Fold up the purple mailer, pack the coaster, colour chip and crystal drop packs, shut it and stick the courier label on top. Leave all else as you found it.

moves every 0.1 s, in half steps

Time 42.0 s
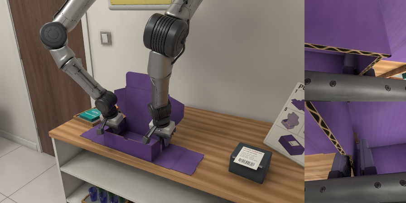C522 R510635461514596524413500549018e507518413 L454637485514596524414500551003e400528486

R495472495 L498502502
R492444487500500500482
R497430474498500502500e513444450
R506430473e564460435
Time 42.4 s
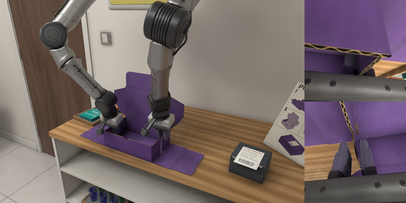C522 R509624458513597523413500549018e507511407 L454637485514596523414500551003e400528486

R520434465496500501500e617476424
R550452449492500503500e642486432
R580476435489502508500e655492449
R598502432487502510500e674506471
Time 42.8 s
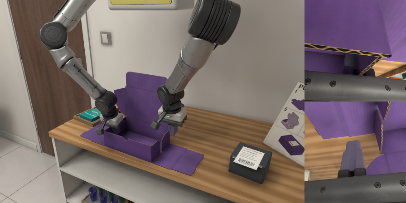C522 R521616447510598517413500550000e534506393 L454637485514596523414500551003e400528486

R600524436487500508500e687520495
R597542441485500508500e659526515
R589560444485500508500e612526525
R565584457485502510500e563544536
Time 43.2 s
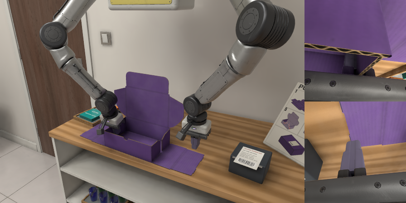C522 R540625434504600507413500550000e565511395 L454637485514596524414500551003e400528486

R545596472487502508500e532558544
R521584489491500505500
R507560495492500503500
R498538498496500503500
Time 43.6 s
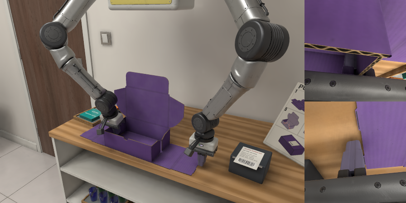C522 R544641431500600500414500551000e569521403 L454637485514596524414500551003e400528486

R498524500
R498512500
hold
hold
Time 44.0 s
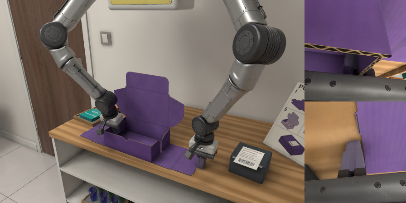C522 R544643431500600500414500551000e568524404 L454637485514596524414500551003e400528486

R491502505
R483500510
R483492510
R491482505500500502500
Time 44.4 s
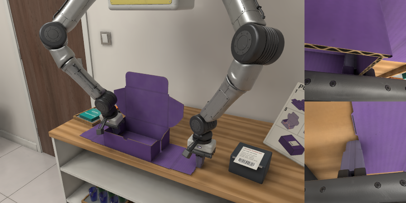C522 R543642432501600500414501551000e567524404 L454637485514596524414500551003e399528486

R491470505505500507500
R487462508510500515500
R481456511515500524500
R474452516518500532500
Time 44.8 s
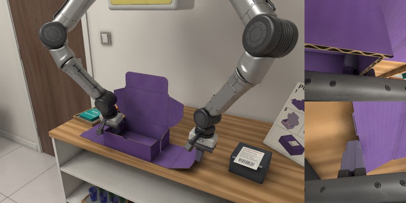C522 R541634433489599507414487550000e573518401 L454637485514596524414500551003e399528486

R464454521521500540500
R455464528524500543500
R448484531526500541500
R444504534523500537500
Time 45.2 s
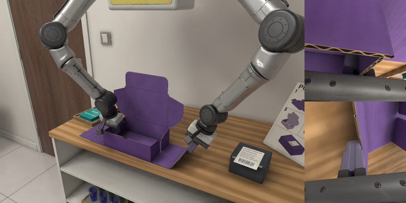C522 R532629438463590522422457546000e584516403 L454637485514596524414500551003e399528486

R453522526518500530500
R470534520513500520500
R474538518508500513500
R483538512503500508500
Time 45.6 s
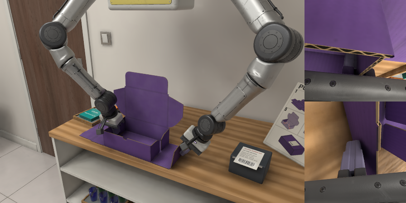C522 R526635442452583529429444542000e585524411 L454637485514596524414500551003e399528486

R495528505
R497518504500500502500
R495502505
R493486505
